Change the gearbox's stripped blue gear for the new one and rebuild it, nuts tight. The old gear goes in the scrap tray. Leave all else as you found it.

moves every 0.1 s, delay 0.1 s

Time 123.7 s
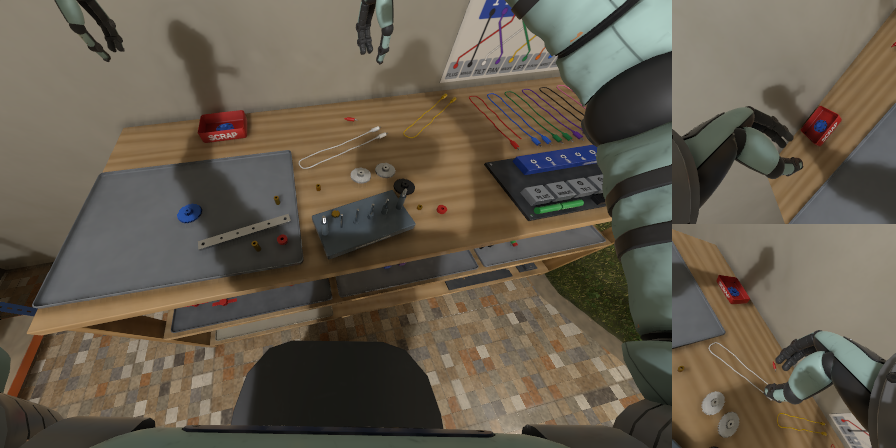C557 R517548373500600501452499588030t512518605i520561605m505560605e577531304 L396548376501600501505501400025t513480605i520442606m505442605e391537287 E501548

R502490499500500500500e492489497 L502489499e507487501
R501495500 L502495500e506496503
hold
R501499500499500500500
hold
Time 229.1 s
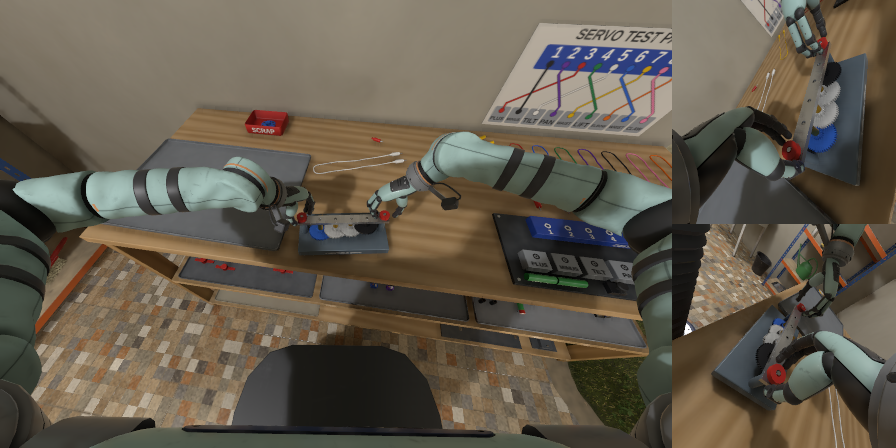C556 R531613335501600500401501488033t513516605i520562605m505562605e606562292 L479613333500600498458499409033t513483605i520438606m505437606e397559294 E501548

R499497499500446501500 L500498499502446500500
R499498499500446500500t500506500i500495500m500495500 L501498499501446501500t500494500i500506500m500506500
R499498498500446499500 L501498499501446501500
R499498498500456499500i500494500 L501498499501457502500t500494500i500506500m500506500
R499499499499477500500t500505500i500494500m500495500 L500499499501478502500t500495500i500507500m500506500
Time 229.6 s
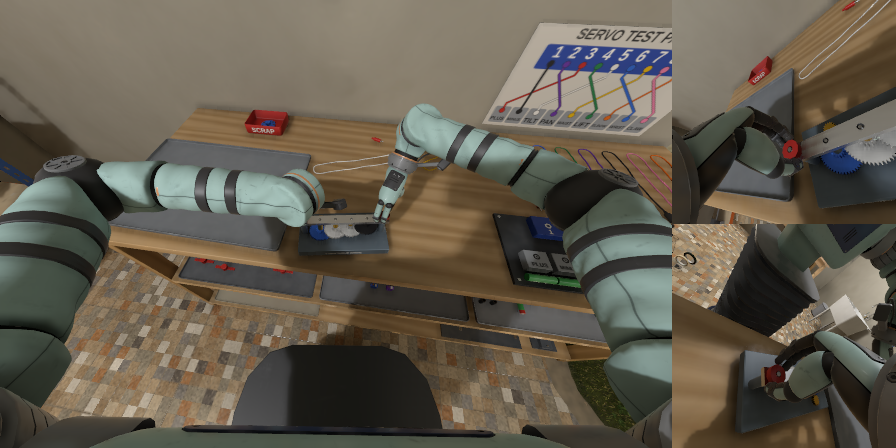C556 R531613335500600501453500412024t513521605i520558605m505558605e587562303 L479613333501600500550499414023t513478605i520443606m505443606e417557305 E501548

R499500499t500504500i500494500m500495500 Lt500498500i500502500m500506500
R499499498500499499500t500502500i500498500m500499500 Lt500497499i500503499m500502499
Rt501509497i499496498m500497498 Lt501490497i499506498m500505497
Rt501517494i498493497m500495497 Lt502483495i499510497m500508496
Rt502520493i498491497m499493497 Lt502481494i498511497m499509496
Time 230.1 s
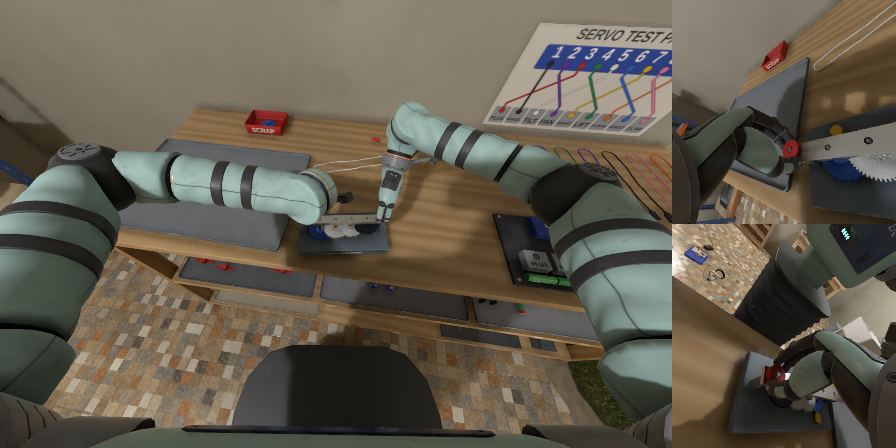C556 R531614335501600500459500409020t513523604i520555605m506556604e585562303 L479613333500600500555500416019t512477604i520445606m506445605e419556306 E501548

Rt501519494i499490497m499492497 Lm499510496
Rt501518494 Lt503481494i498511497
R499498498501510500500 L500498499500510500500
R500499498501532500500m500493498 L500499499500531500500
R500498498500548500500 L500499498500547500500
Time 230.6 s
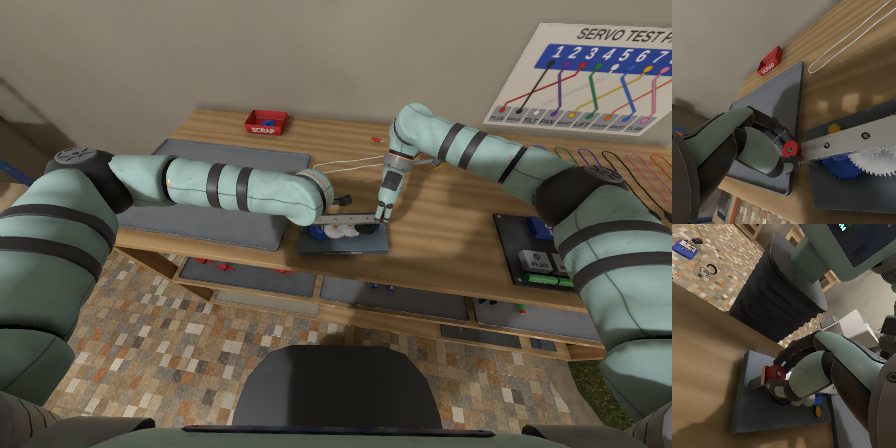C556 R531614335501600500439501421018t512524604i521554605m505554604e590563301 L479614333500600500536500407018t513477604i520446606m505446605e414560303 E501548

R500498498500553500500e539501479 L499499498500553499500e456511475
R500499498500554501500 L500499498500554499500
R500499499500554501500 L500499498500555499500
R500498499501554501500 L500499498500555499500
R500499499501554500500 L499499498500554499500
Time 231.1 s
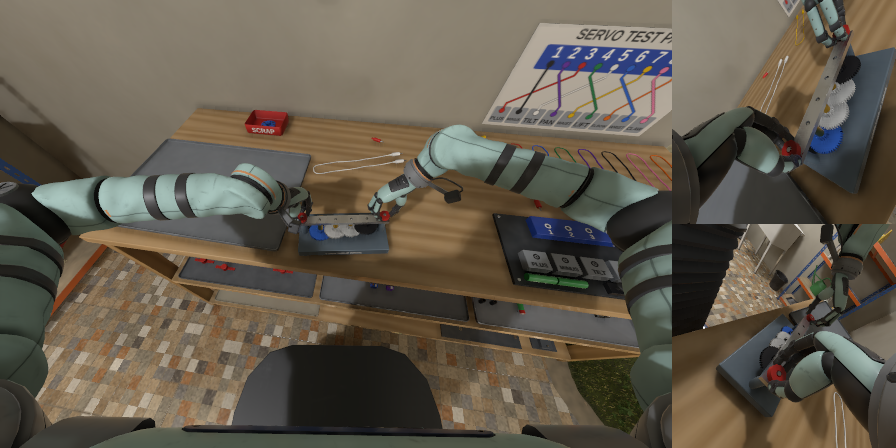C556 R531614335501600499401502511018t511524604i521554605m505555605e610560289 L479614333499600500438499421018t513476604i520445606m504446605e395560292 E501548

R500499499500553500500 L499499499499553499500
R500499498500551501500 L500499499499552499500t501483494i498512496
R499499498501551501500 L500499499500551499500
R499498499501553500500t505517494 L500498499500552499500
R500498499501554500500 L500498499499554499500
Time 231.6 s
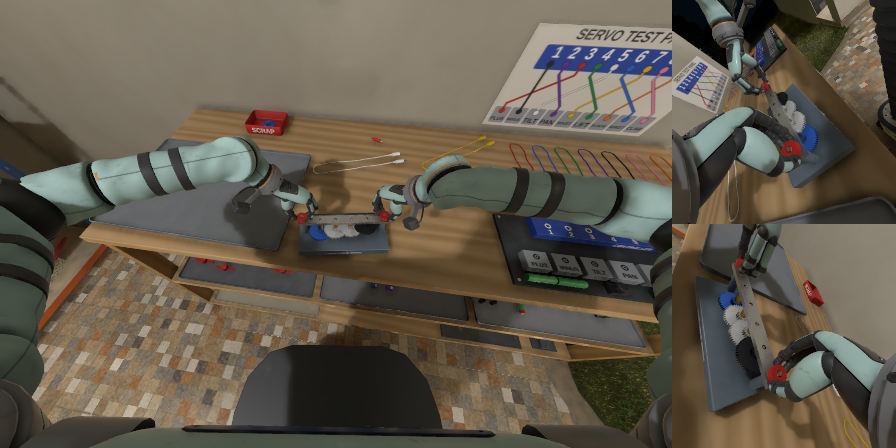C556 R531614335500600498456501590017t511524604i521554605m505555605e611558289 L479614333499600500400499510018t513476604i520445606m504445605e398560295 E501548

R500498500501554500500 L500498498499554499500
R499498500500554499500 L500498498500553500500
R499498499500554498500 L501498498500554501500
R499497499501545498500t502511497i498494498m500496498 L500497498500545501500t500489497i499506498m501505498
R499496499501523498500t500502500i500499500m500499500 L500496499501524500500t500497500i500501500m500501500
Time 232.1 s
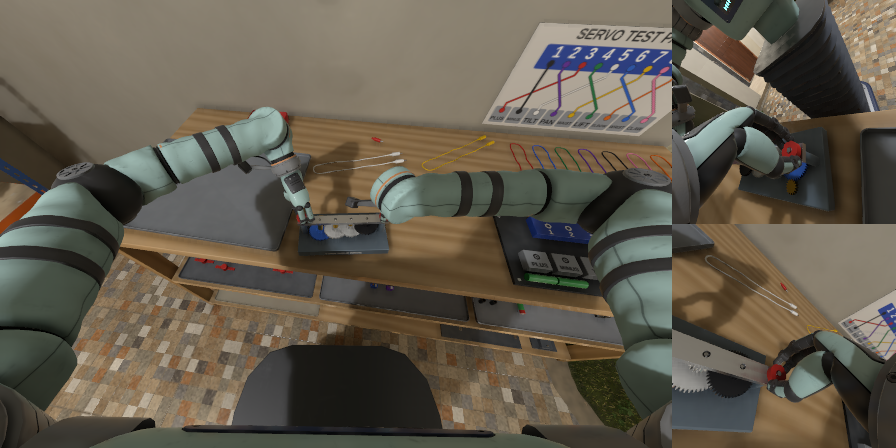C556 R531614335498600500550501587018t512523604i521554605m505554605e593558300 L479614333501600499453501588018t513477604i520446605m504446605e419562305 E501548

R500496499500507498500t500499500i500501500m500501500 L500496498501507501500t499500500i500499500m500499500
Rt501499500i501502500m500502500 L500496498t500501500i500499500m499498500
R500497499499491499500t501499500i500503500m500502500 L500497499500491501500t500501500i500498500m500497500
R500498499499470500500t501498500i500503500m500503500 L500498499500470500500t500501500i500497500m500497500
R500499499500453500500t500495500i500505500m500505500 L500499498500453500500t500505500i500493500m500494500
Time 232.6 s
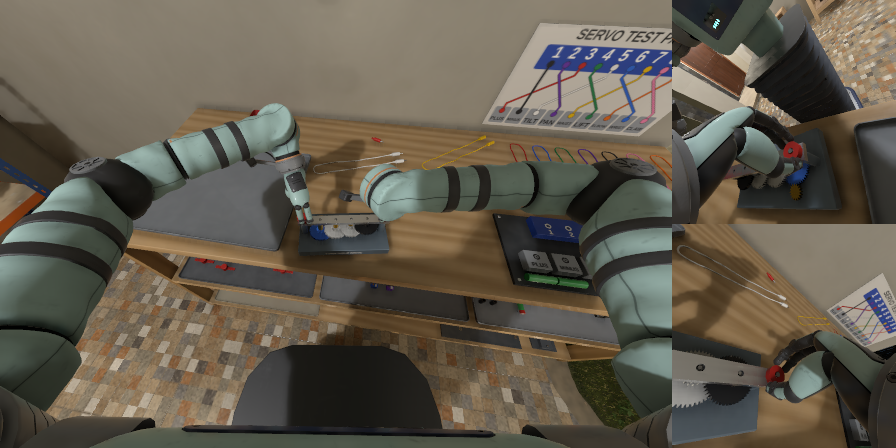C556 R531613335499600499537501593024t513521604i521557605m505557605e596560299 L479613333500600500441500581024t513479605i520443606m504443605e416562304 E501548

R500499498500447500500t500495500i499505500e539507473 L500499498500447500500t500505500i500495500m501495500e459501481
R500498498500446501500t500497500 L499499499501446500500t500504500
R501498499500446501500m501502500 L499499499501446500500t500501500
R501499499500446501500 L499499499501446499500
R501499499500447501500 L499499500501447499500
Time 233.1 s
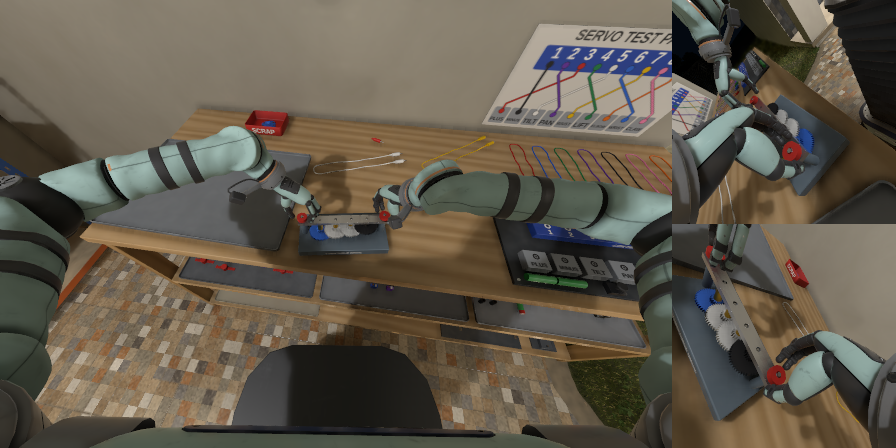C556 R531614335501600498440502580033t512517604i520562605m505562605e612559288 L479613334498600500400498491033t513484605i520438606m505438605e396558294 E501548

R501499500500448501500 L500498499500449499500
R500498501500449502500 L501498498500449499500
R499497501500449502500 L501498498501448499500
R500498500499448501500 L501498499502447499500
R499498499499446501500 L500498500502446500500
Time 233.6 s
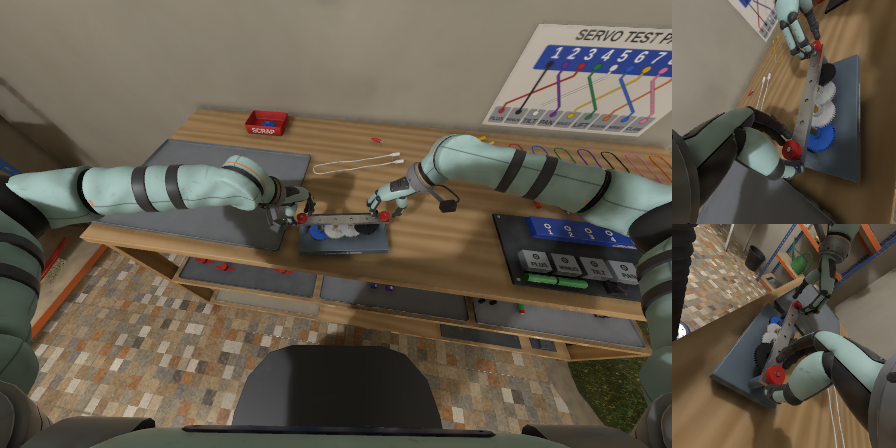C556 R531614335501600500400501494033t512516604i520562605m506562605e607561291 L479613333500600499453499412033t513483605i520438606m505438605e396557294 E501548

R499498499499446501500 L500498499501446500500
R499498499499446500500t500504500i500497500m500497500 L501497499501446500500t500495500i500505500m500504500
R499498498500446500500t500505500i500496500m500496500 L501498499501446501500t500494500i500507500m500505500
R499498498500451500500t500505500i500496500m500496500 L500498499502452502500t500494500m500505500
R499499499500471499500t500504500i500496500m500496500 L500498499502472502500t500495500i500507500m500506500
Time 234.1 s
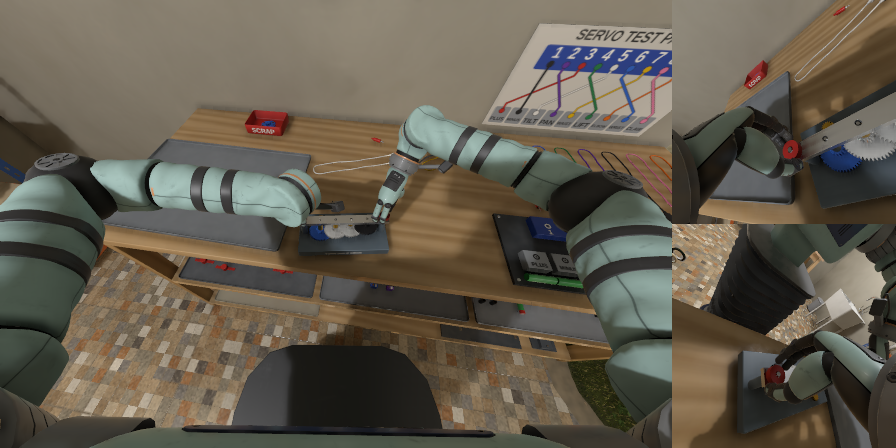C556 R531614335500600500451500413026t513521604i520559605m506559605e587562302 L479614333501600500548499412023t512479605i520443606m505442605e417556305 E501548

R499499498500490499500t500504500i500496500m500496500 L500499499501490501500t500500499i500502500m500506500
R499499498t500504500i500496500m500496500 Lt501500500m500506500
Rt500499500i500495500m500495500 Lt501495499i500505499m500502499
Rt500501500i499500500m499500500 Lt502487497i499509497m500504497
Rt501509498i499497499m499497499 Lt502480494i498512496m500507496
Rt501517495i499494498m499494497 Lt502482495i498511497
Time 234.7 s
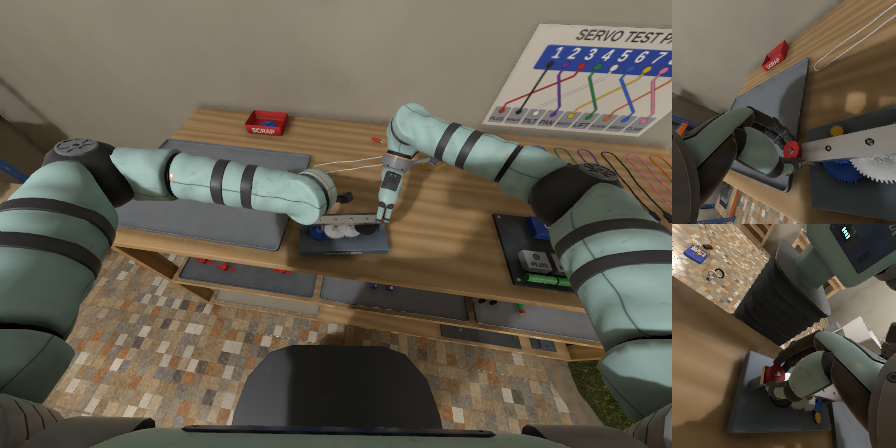C556 R531614335500600500458500409021t513521605i520555605m505556605e585562304 L479614333500600501555500417019t512477604i520446606m506446605e419554306 E501548

Rt502520493i499491497m500492496
R500498498500505500500t501517494m500493497 L500498498500505500500t503484496i499510497
R500498498500525500500t500515496 L500498498499525500500t503486496i499509497m499506498
R499498498500544500500t500514496i499493498m500494498e533503485 L500499498499544500500t503487496m499505498e462520482
R500498498500552500500t501513497i499494499 L500499498500552500500
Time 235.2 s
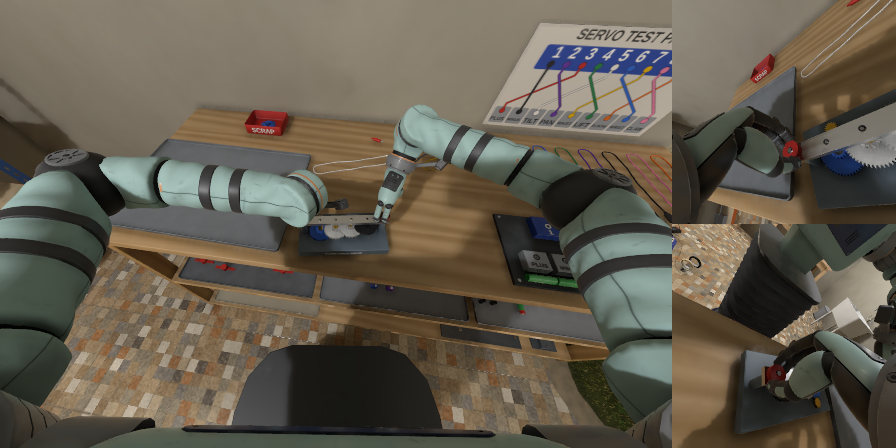C556 R531614335501600500429500430018t512523604i521554605m505554604e593562300 L479614333500600499523499403018t512477604i521446606m505446605e410559302 E501548

R500498498501554500500t502513497m500495499 L500499498501555499500
R500498499501554501500t503512497i499495499m500496499 L500499498501555499500t501488497
R500499499500553501500 L500499498500554499500
R500499499500552501500 L500499498499553499500
R500499498501551500500 L499499498499552499500t501490497
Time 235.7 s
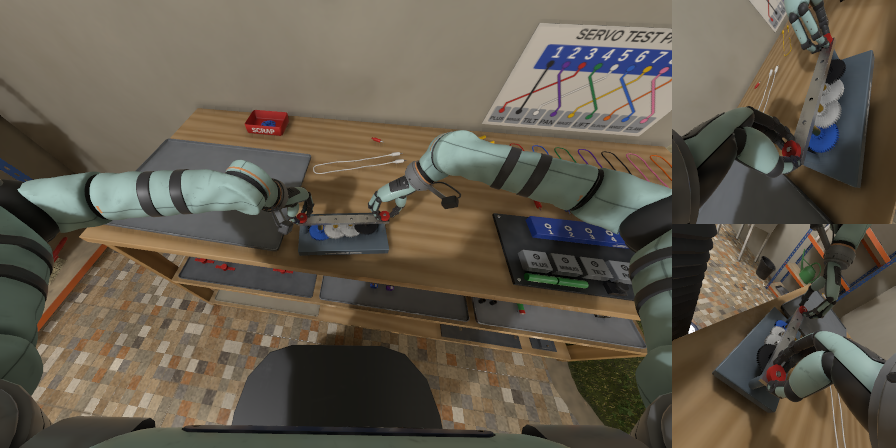C556 R531614335501600499403502524019t512523604i521554605m505555605e611558288 L479614333499600499428499430018t512476604i521446606m505445605e394557292 E501548

R500499498501551500500 L499499499500551499500
R500499498500551501500t503511497 L499498499500551499500t502490498
R500498498501552501500 L500498499499552499500
R499498499501553500500 L500498499499553499500i498509498
R499498499501554499500 L500498498499554499500
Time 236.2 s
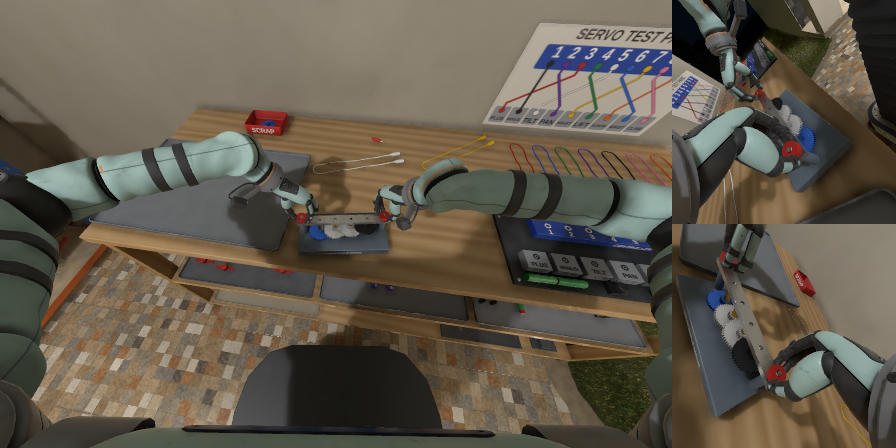C556 R531614335499600498467501594018t512524604i521555605m505556605e609559289 L479614333499600500402500522018t512477605i521446606m505445605e400560296 E501548

R499498499501554499500 L500498498500554499500
R499498499500554499500 L500498498500553500500
R499498499500551498500t502508498i498495498e456488527 L500498499500551501500t501491498i499506498m501504499
R499497499501533497500t501503500i499498500m500498500 L500497499500533501500t500496499i500502499m500501499
R500496499t500499500i500501500m500501500 L500496498501512501500t499500500i500499500m500499500
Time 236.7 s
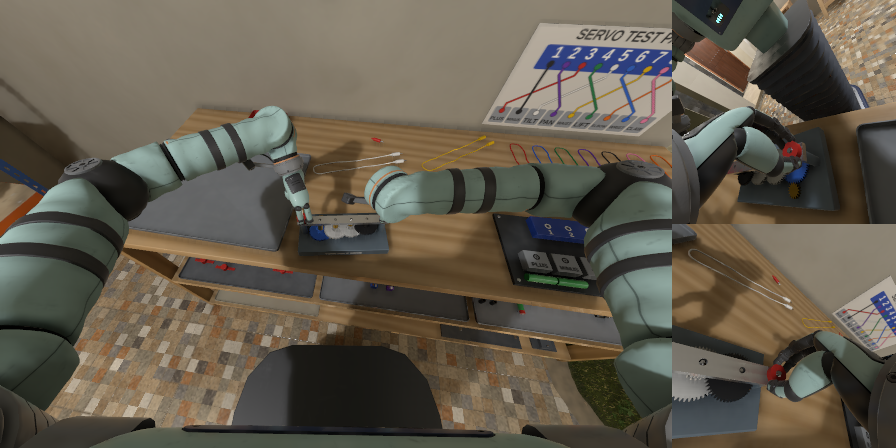C556 R531614335498600500553501584019t512523604i520555605m505555605e591556301 L479614333501600499457501590019t512477605i521446606m505446605e420561305 E501548

R500496499500502499500i501502500m500502500 Lt499501500i500499500m499499500
R500496499500498499500t500499500i501502500m500502500 L500497499500497501500t500501500i500498500m500498500
R500498499500479499500t500498500i500503500m500503500 L500498499500479501500t500502500i500497500m500497500
R500499499499458500500t500495500i500506500m500505500 L500499499500458500500t500504500i500494500m500495500
R500499498500449500500t501495500i499505500 L500499498500448500500t501506499i499493499m500494500e458501482
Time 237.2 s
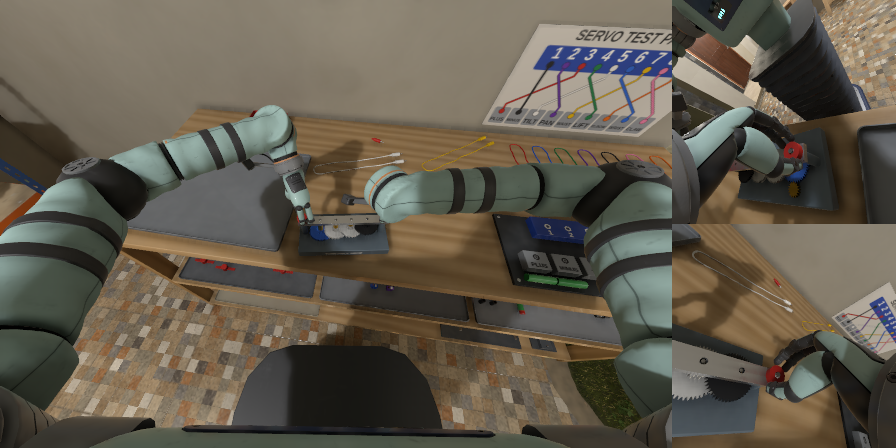C556 R531614335500600499526501597026t512520604i521559605m505559605e598560298 L479613333500600500432500573026t512481605i521443606m505442605e414561303 E501548

R501498498501446500500 L499498498501446500500t501503499m501496500
R501498499500445501500 L499498499501446499500
R500499499500445501500 L499499500500446499500i500499500
R501499500500447501500 L499499500500447499500
R501499500500450501500 L500499499501450499500
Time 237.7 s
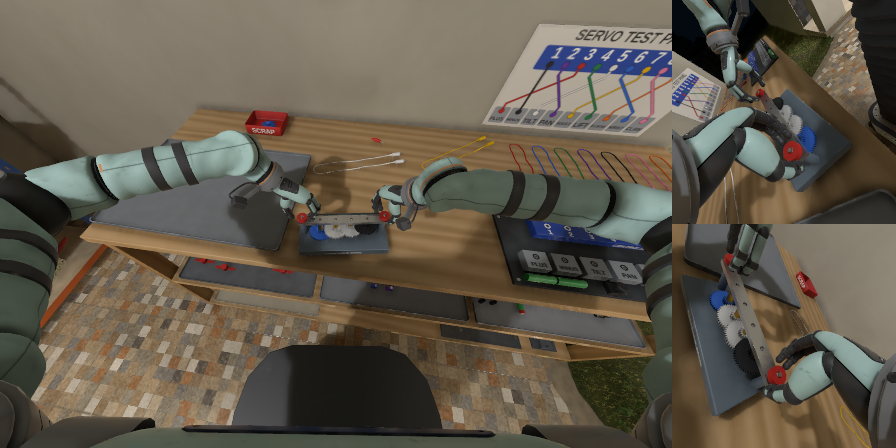C556 R531614335501600499431502572033t513517604i520562605m505562605e613558287 L479613334498600499402498480033t513484604i520437605m506438605e395555293 E501548

R501498501500452501500 L500498497501452499500
R500498501500451501500 L500498497500451499500
R499498500500450502500 L501498499501450499500
R499498499499448501500 L501498500502447500500
R500498499499446500500 L501498499501446500500
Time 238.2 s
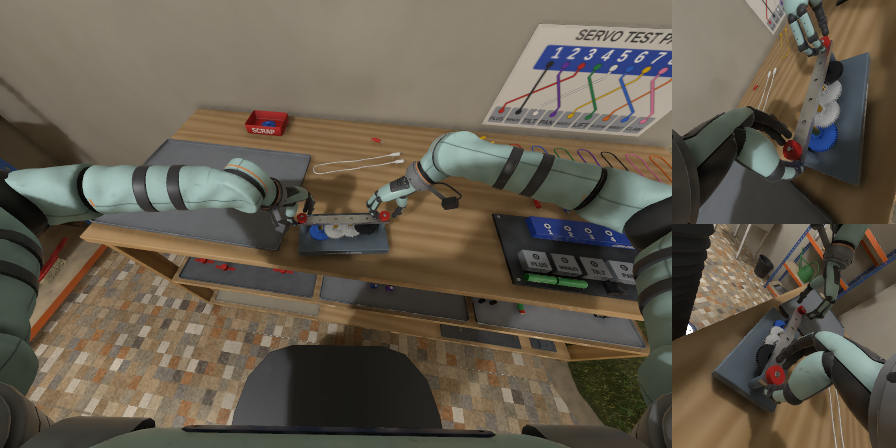C556 R531614335501600500401501486033t513517604i520562605m505562605e606561292 L479613333500600499460499408033t513484604i520437605m506438605e398556295 E501548

R500498499500446501500 L501498499501446500500
R499498499500446500500t500506500i500495500m500495500 L501498499501446501500t500496500i500505500m500505500
R499498499500446499500 L501498499501446501500e549485524
R499498499500458499500i500494500m500495500 L500498499502459501500
R499500498500480499500t500505500i500494500m500495500 L500498499502481502500t500497500i500505500m500505500
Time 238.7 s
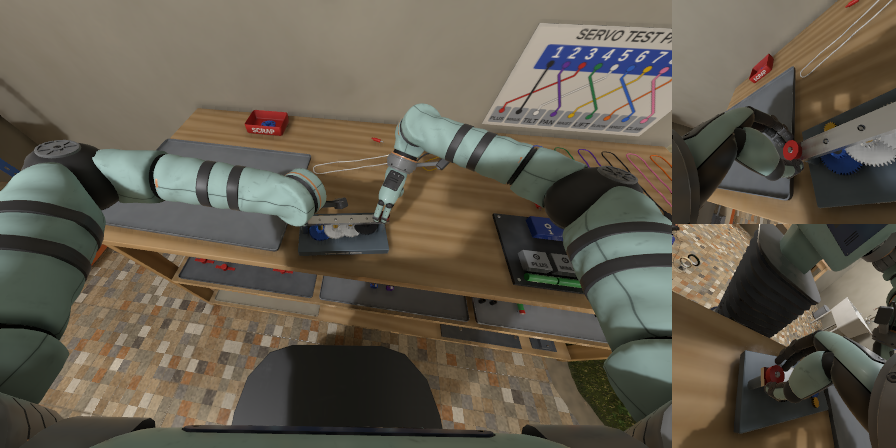C556 R531613335500600500454500411023t513521605i520558605m505558605e586561303 L479613333501600500551500414025t513480604i520442605m506443605e418552306 E501548

Rt500504500i500494500m500495500 L500499498500494501500t500497500i500504500m500505500
Rt500499500i500499500m500495500 Li500505500
Rt500504499i499498499m500499499 Lt500497500i499500500m500499500
Rt501509497i499497498m500498498 Lt500498500i499502500m500502499
Rt501512497i499496499 Lt500494499i499504499m499504498
R500499499t500509498 Lt501491498i499506499m499507498
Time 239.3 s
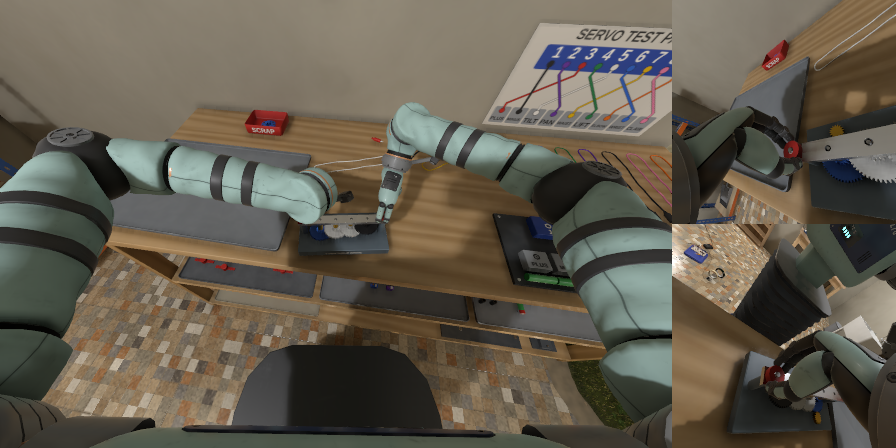C556 R531614335501600500458501409020t513522604i520555605m505555605e585561303 L479613333500600500555500417022t513479604i520444606m506444605e420551306 E501548

Rt500508498 Li499506498
R500498498500512500500m500497499 L500499498500513500500t501490497i499507498m500507498
R500499498500534500500 L500499498500534500500
R500499499500548500500e536503482 L500499498500549500500m500506498
R500498499500553500500t502509498i499496499m500496499 L500499498500554500500t500491498
